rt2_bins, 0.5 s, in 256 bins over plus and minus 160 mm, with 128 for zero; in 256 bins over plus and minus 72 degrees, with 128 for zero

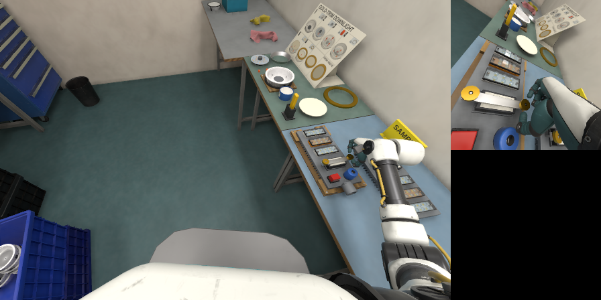R 504 -483 69, 0 0 -100, 100 -6 0, 21, tips 17 22 106, 17 72 108, 6 44 74, -10 40 66, -21 39 59. Base. Camera 64 -1 709, 57 4 -82, 7 -100 0

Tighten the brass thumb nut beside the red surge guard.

0 121 163 152 128 128 190 200 128 128 128 128 128 128 128 128 128 128 128 128 128 128 128 128 128 128
